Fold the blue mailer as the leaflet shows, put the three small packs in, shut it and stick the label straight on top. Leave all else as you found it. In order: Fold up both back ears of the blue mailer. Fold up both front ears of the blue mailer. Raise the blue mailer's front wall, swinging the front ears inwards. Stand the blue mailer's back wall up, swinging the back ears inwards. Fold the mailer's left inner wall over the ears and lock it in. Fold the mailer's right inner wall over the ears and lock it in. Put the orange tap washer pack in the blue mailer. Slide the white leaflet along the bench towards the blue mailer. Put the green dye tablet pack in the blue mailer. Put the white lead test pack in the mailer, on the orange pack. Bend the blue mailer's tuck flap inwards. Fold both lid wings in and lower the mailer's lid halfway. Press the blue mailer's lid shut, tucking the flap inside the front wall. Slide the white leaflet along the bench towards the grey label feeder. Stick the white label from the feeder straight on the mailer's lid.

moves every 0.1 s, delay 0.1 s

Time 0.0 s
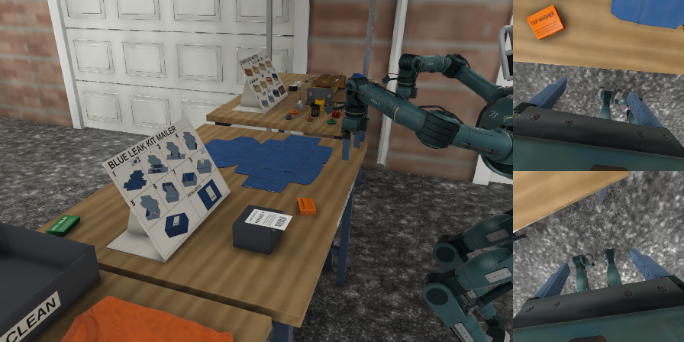C526 R643629640501600500550500587110e704585682 L577634560500600499550500587110e614591497

hold
R500498500 L500498500
R500493500e500493500 L500493500e500493500
R500487500e500486500 L500487500e500486500
R500481500e500481500 L500481500e500481500
R500476500e500479499 L500476500e500479501
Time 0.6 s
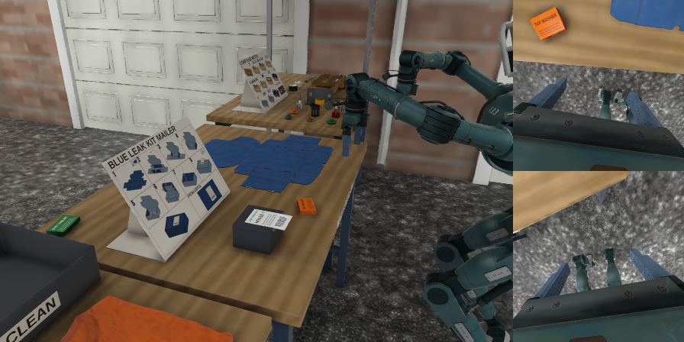C526 R643625640501600500550500587110e704582682 L577630560500600499550500587110e614588497

R500475500e500479499 L500475500e500479501
R500478500e500480500 L500478500e500480500
R500481500e500480500 L500481500e500480500
R500481500e500480500 L500481500e500480500
R500481500e500480500 L500481500e500480500
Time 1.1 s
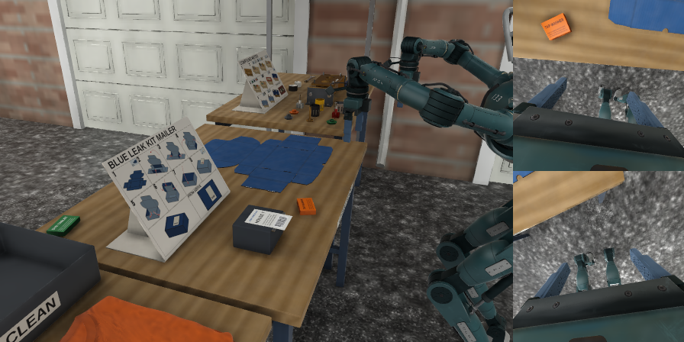C526 R643613640501600500550500587110e704571681 L577617560500600499550500587110e614577497

R500481500e500480500 L500481500e500480500
R500481500e500480500 L500481500e500480500
R500480500e500481500 L500480500e500481500
R500481500e500481500 L500481500e500481500
R500481500e500481500 L500481500e500481500
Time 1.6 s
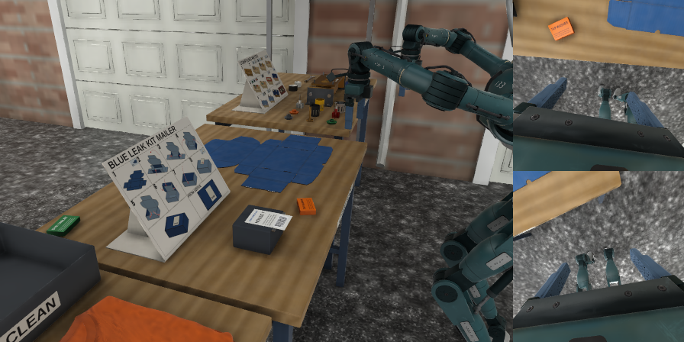C526 R643602640501600500550500587110e704560681 L577607560500600499550500587110e614566497

R500481500e500481500 L500481500e500481500
R500481500e500481500 L500481500e500481500
R500484500e500482501 L500484500e500482500
R500489500e500484501 L500489500e499484499
L500496500
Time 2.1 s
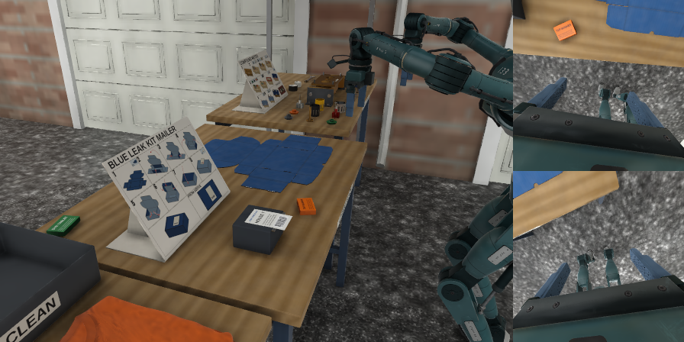C526 R643593640500600500550500587110e704550681 L577597560500600499550500587110e614556497

hold
R500500500
hold
hold
R500499500500500500484 L513500502500500500484
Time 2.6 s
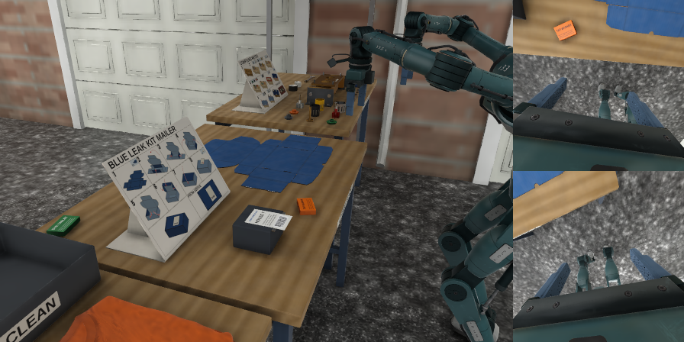C526 R643592640501600500550500587110e704548682 L577597560500600499550500587110e614554496

R500500500500500500469 L525501505500500500469
L530501505
R500500500500500500465 L530501505500500500462
L530501505
R500500500500500500467 L530501506500500500465
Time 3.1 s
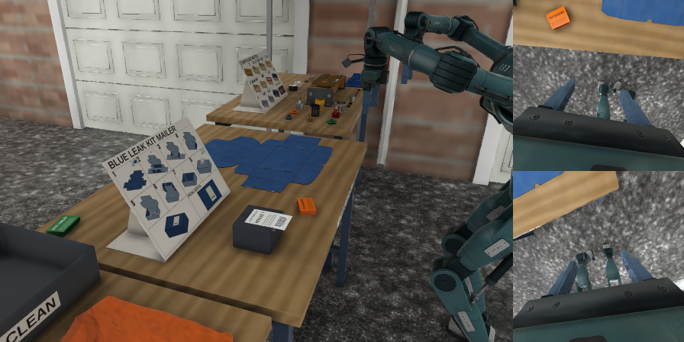C526 R643592640501600500550500587075e704548682 L590597562500600499550501587078e615554493

L530502506
R500499500500500500470 L530502505501500499467e503496497
L530502505
R500500500500500500472 L529501505500500500469
L529501505
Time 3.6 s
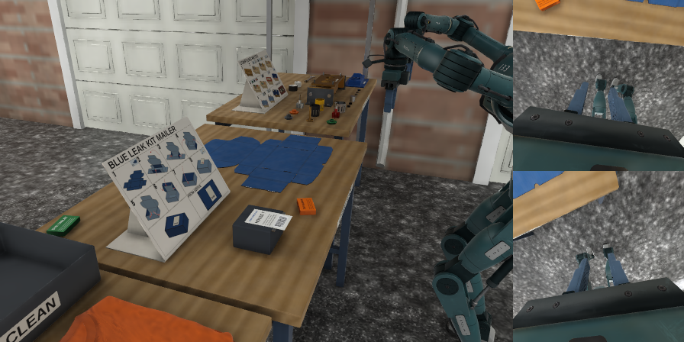C526 R643592640501600500550500587030e704548682 L606599565500600500550500587033e617553491

R500500500500500500474 L530502506500500499472
L530502506
L527502505
L517501503
L506500501
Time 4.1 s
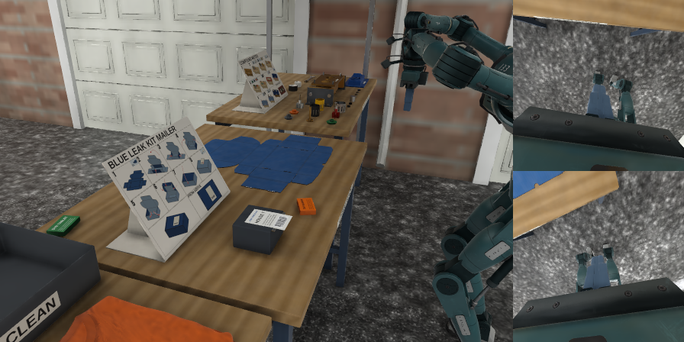C526 R643592640501600500550500587000e704548682 L621599567500600500550500587000e617551493

hold
hold
hold
R500501497498501500500
R500502492495503500500
R499503486492505500500
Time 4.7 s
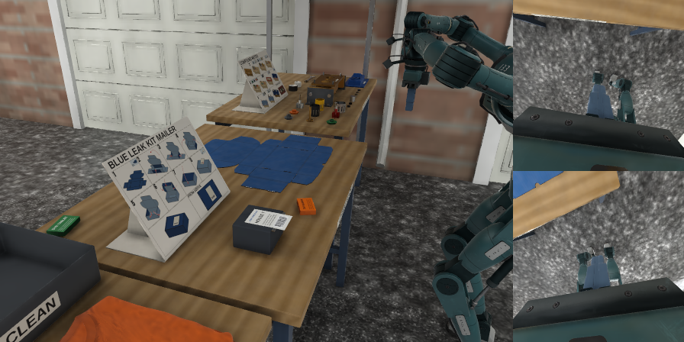C526 R643592639501600498551502586000e704548682 L622599567500600500550500587000e617551493

R498503480488507500500
R498503474485509499500e499506502
R498502468481512498500e500506503
R498499463478515496500e499509503
R497494459474518494500e499512504
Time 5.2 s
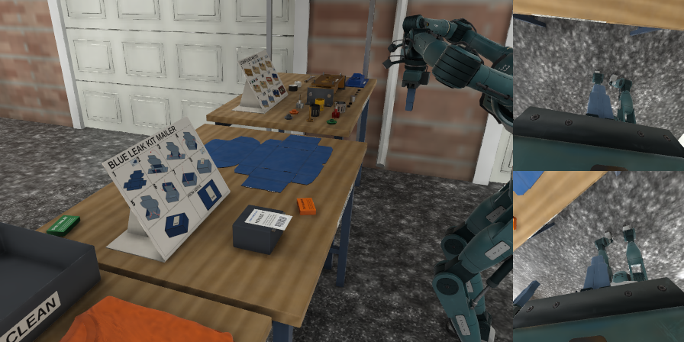C526 R642594626500596471565522573000e704551683 L622599567500600500550500587000e617551493

R496489458471520491500e499515505
R494482457469523488500e500514505
R492476458466525484500e500517505
R489469462464527479500e500518505
R484462468461528474500e501521506
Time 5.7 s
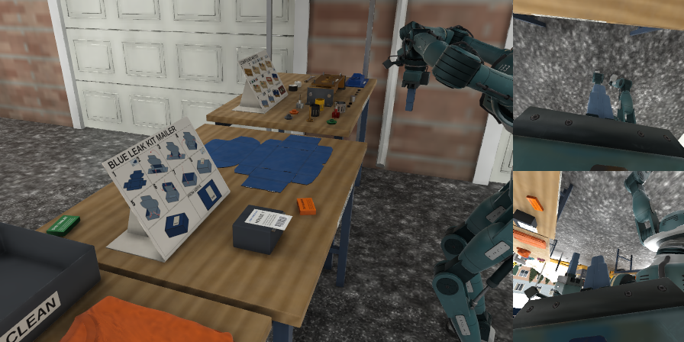C526 R638585603495566425592532521000e703558685 L622600567500600500550500587000e616551493

R478457478460528470500e501520505
R472455488457529464500e502522505
R466456500455529460500e503522505
R462461513455527457500e505519505
R458468526454525454500
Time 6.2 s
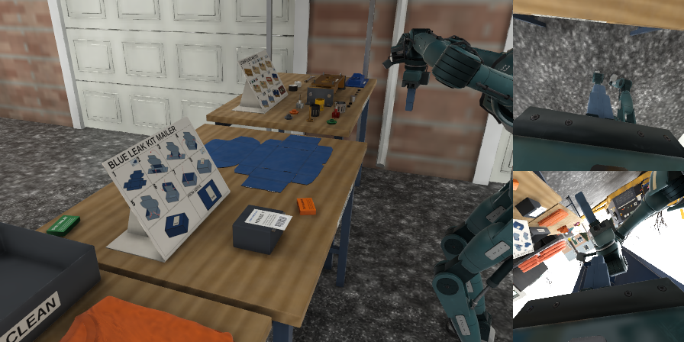C526 R624562597468506405587462468000e704569687 L622599567500600500550500587000e616551493

R456479535454523453500
R458489541455522452500
R461499545455522452500
R468510546457521454500
R476519545458521455500
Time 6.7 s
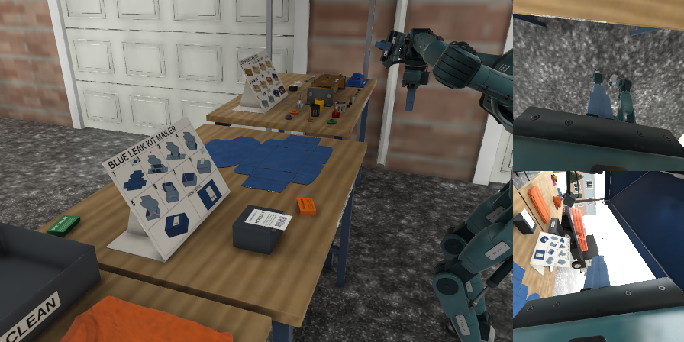C526 R602555617424483438512401511000e707575690 L622599567500600500550500587000e617551493

R485525542461521456500
R495531537464521459500
R505535533467523460500
R515538528470523461500e510488503
R525539525472523462500e511483502
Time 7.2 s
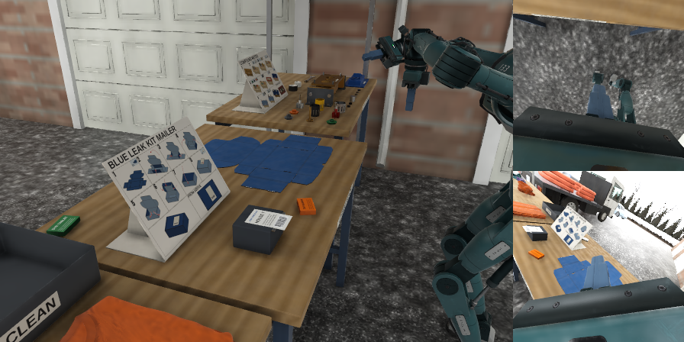C526 R599571638406521475467445577000e712571692 L622599567500600500550500587000e617551493

R534539521475524463500e513484503
R541538517478524464500e512485502
R546535514482523466500e512484501
R550530511485522468500e511485500
R554526508487522469500
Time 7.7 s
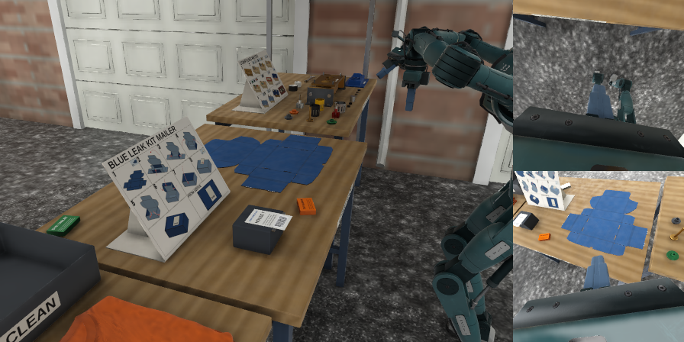C526 R617589647426566491486497599000e719563693 L622599567500600500550500587000e616551493

R555521506490521471500
R554516504493519473500
R551511503495517475500e508489499
R546507503497514478500
R543504503499513480500
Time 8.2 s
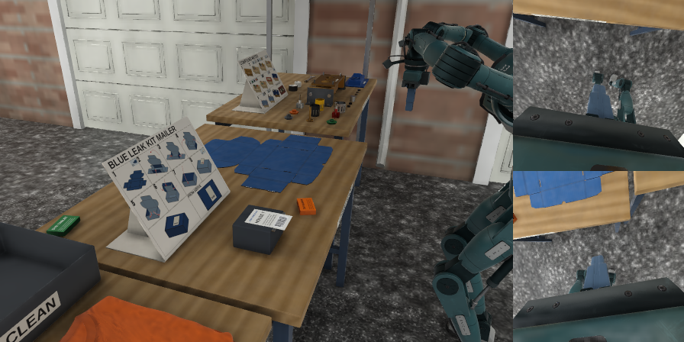C526 R648600649469595498530512595000e725558693 L622599567500600500550500587000e616551493

R538502502500511482500
R532500501500509485500
R525499501500507489500
R519499501500505492500
R513499501500503494500
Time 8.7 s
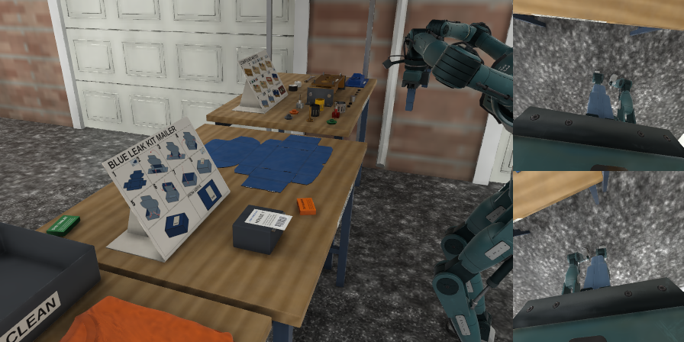C526 R666600650496600500548503588000e728556693 L622599567500600500550500587000e616551493

R507499501
hold
R500500500501500500500
hold
hold
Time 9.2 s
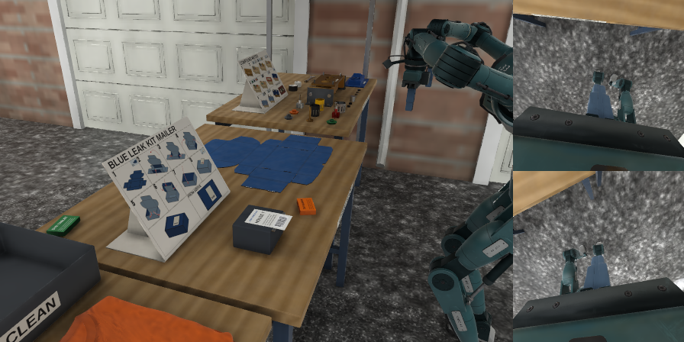C526 R669600650500600500550500587000e729556693 L622599567500600500550500587000e616551493

B501500500
B507501501
B516503503
B527505506
L498501500500500500500 B537507507
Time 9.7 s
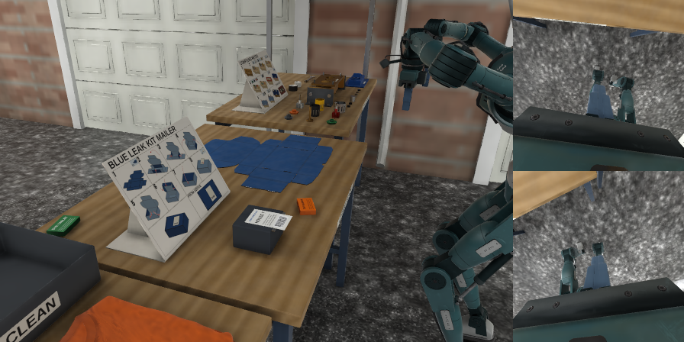C526 R664600651499600500549500587000e726555694 L618599568500600500549500587000e614551493

B546508509
B552509510
B558511512
B563512512
B566512513
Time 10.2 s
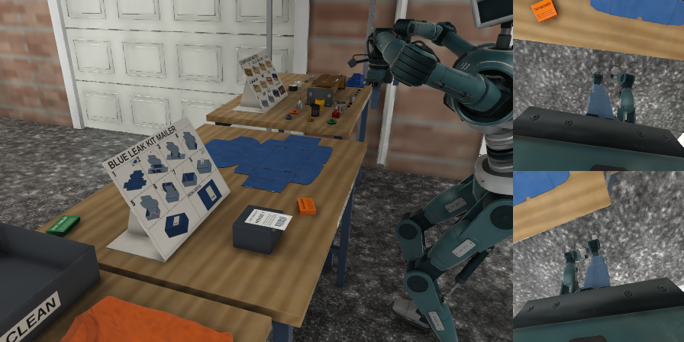C526 R635600658499600500546500589000e697555703 L592599573500600500546500589000e592551498

B567512513
B567513513
B565512513
B560511512
B555510511
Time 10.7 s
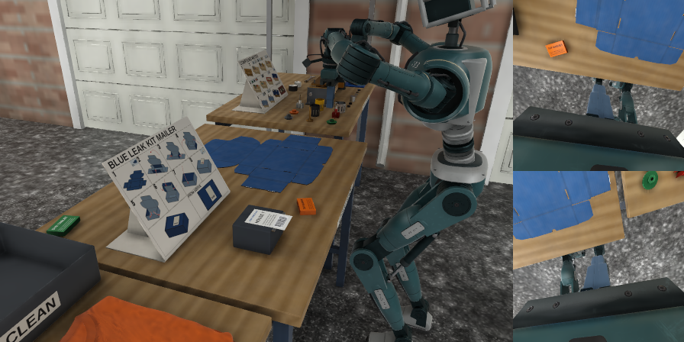C526 R596600665500600500541500591000e656555713 L556600578500600500541500591000e561551503

B548509509
B540508508
B532506506
B522504504
B511502502
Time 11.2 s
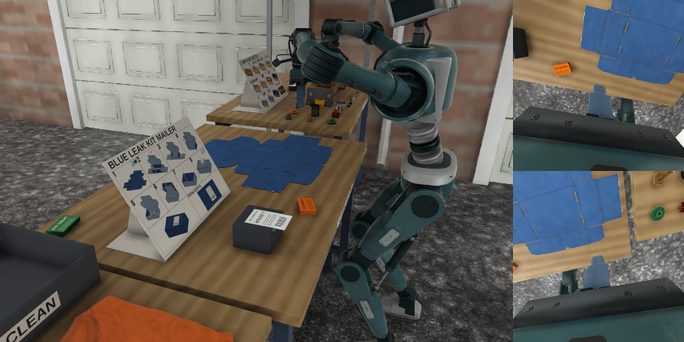C526 R571600668500600500539500592000e627555718 L534600580500600500539500592000e540551506

hold
R502499499500500500500
hold
hold
hold
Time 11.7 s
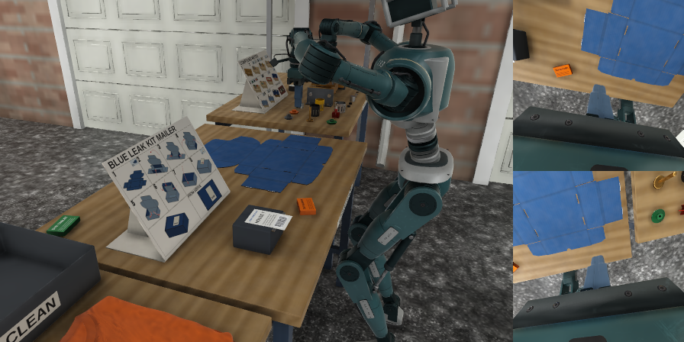C526 R570600668500600500538500592000e624555719 L533599581500600500538500592000e537551506

hold
hold
R486518509500500501500 L485519505500500501500
R473537517501500502500 L470537510501500502500
R467546522501500502500 L463546512501500502500
R467545522501500503500 L463545512501500503500
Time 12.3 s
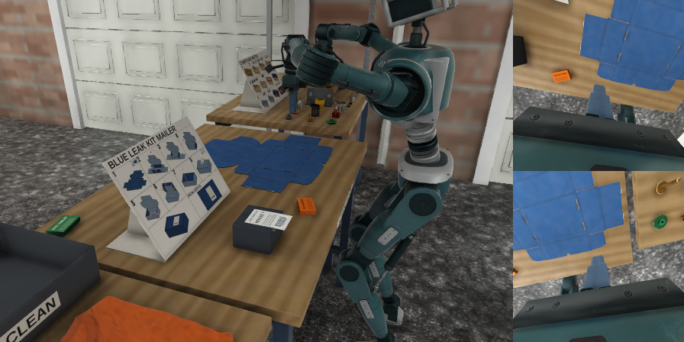C526 R564607672499600501538500592000e622559720 L527607583499600500538500592000e535554508

R468544521501500503500e489516499 L464545511501500503500e489516514
R467544521501500503500 L464545511501500503500e489516516
R466544521501500503500 L463545511502500503500e489518518
R467543521501500504500 L464544512502500504500e490520517
R468544521501500504500 L464544512501500504500e490520521
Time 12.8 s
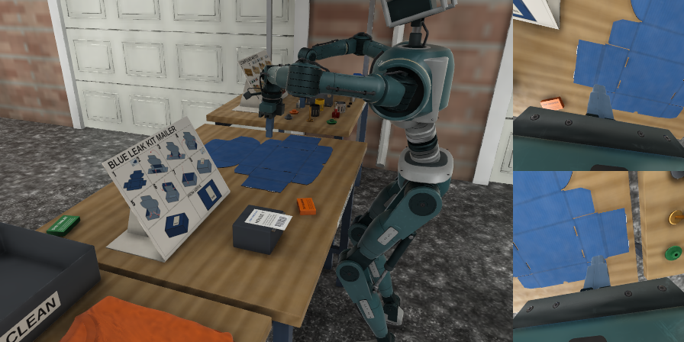C526 R547631684495600502539500592000e615568719 L508631589495600502538500592000e529564516

R467544522501500503500 L463545512501500503500e491521522
R466544522501500503500 L463545512502500503500e492524523
R467544521501500503500 L464545512502500503500e493526525
R470543518501500503500 L468543511501500503500
R474542515501500503500 L472541510501500503500
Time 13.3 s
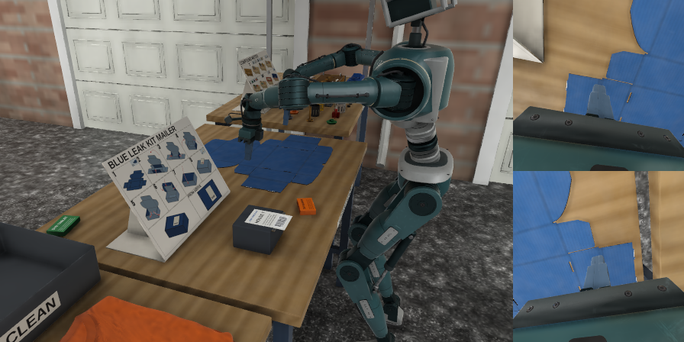C526 R530655695490599504539500592000e605580714 L489655595490599504538500592000e524576529

R483535508 L483534508
R493527502 L494527505
R498520499 L500520502
R499515499 L500515500
R499510500 L500512500
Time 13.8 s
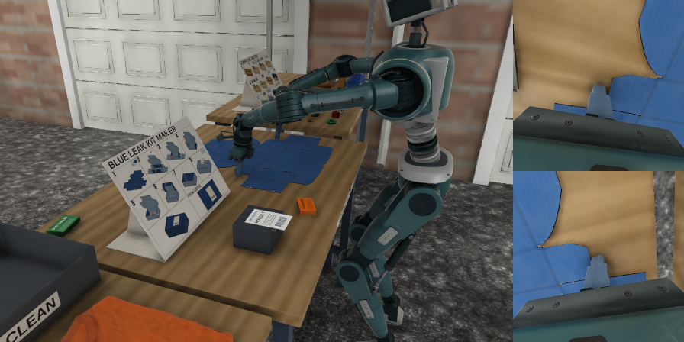C526 R523672699488599505538500592000e598590708 L481671599487599505538500592000e524587537

R500511500500500500500
hold
hold
R496506495 L502510507e499501509
R493502491 L504507515
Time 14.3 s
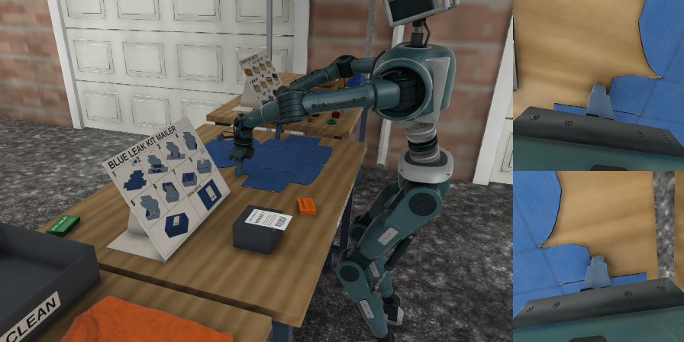C526 R523672699486599506539500592000e598590708 L481671599487599506538500592000e524587538

R492501490 L506504522
L507502526
L507501523
L507499520505502499500
L507493517510503497500
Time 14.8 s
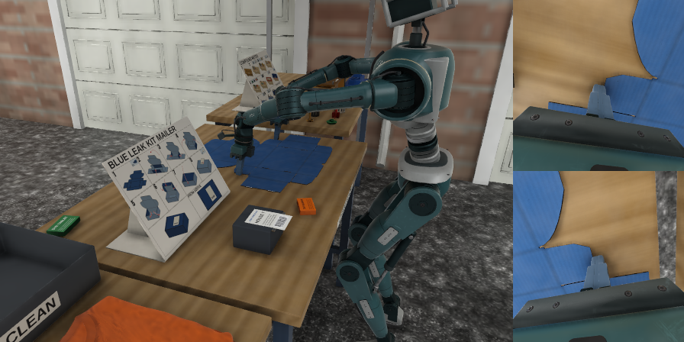C526 R522672699488599507539498592000e597590707 L481671602486599502537504593000e524586542

L506486516515503495500
L506480516514503495500
L507478516509502497500
L508477518
L509479521
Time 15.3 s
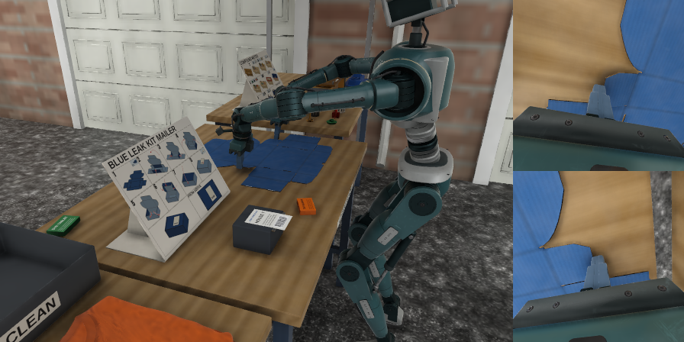C526 R522672700488599508540497592000e597590707 L482664605491598515539490591000e524585536

L512487528e499493513
L515495534e499495521
L516503535
L512503532
L512510530
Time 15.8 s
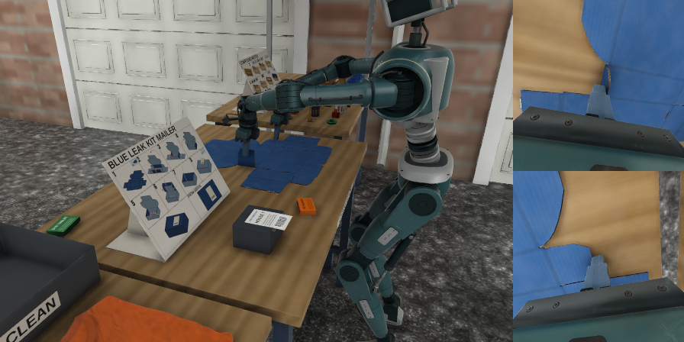C526 R521672698488599506539499592000e597590707 L488658618492598517540487591000e523581544

L511516527
L509520522502500499500
L506522516
L503522509
L501518503501501500500
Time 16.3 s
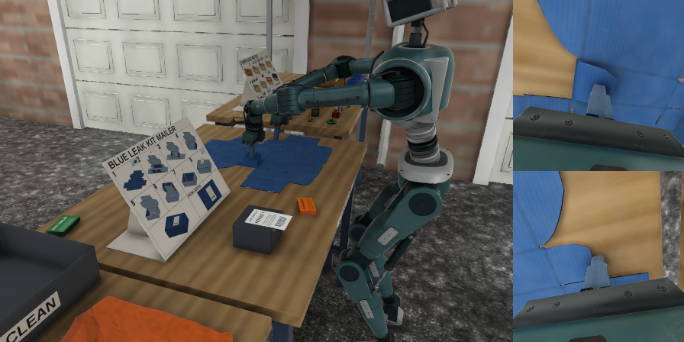C526 R521672697487599506539499592000e597590707 L493666631493598519540485591000e525588555

R497501494 L500511500
R496500490498500500500
R495494489493499502500
R495487488488498505500
R495480489489497505500e509494509
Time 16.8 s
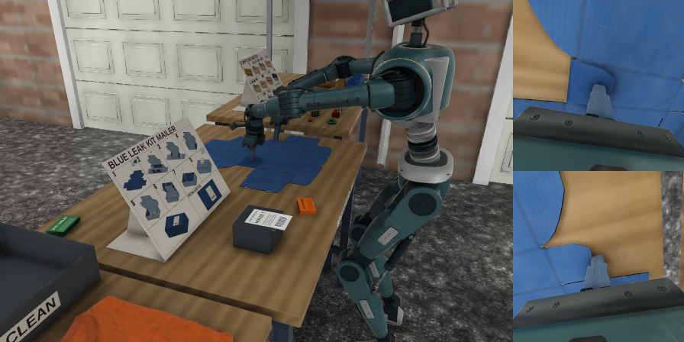C526 R521671697487599504539502592000e597590707 L493669632493598520540485590000e526590556

R495479488492498503500e503490505
R494477484
R492478481
R489485473
R487494467
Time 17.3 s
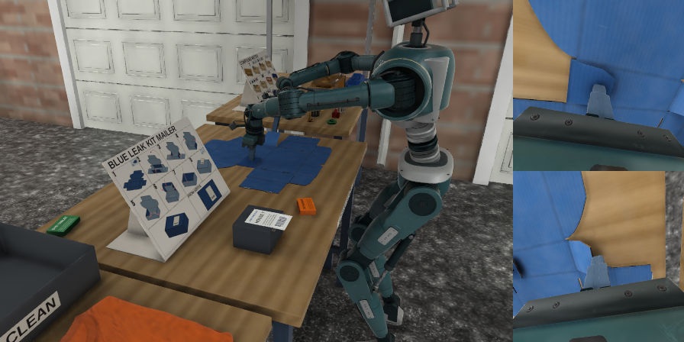C526 R519660692482598494537513592000e599585710 L493669632493598520540485590000e526590556

R485502461
R485504466
R487509469
R488516472
R490522477499500500500e486510483
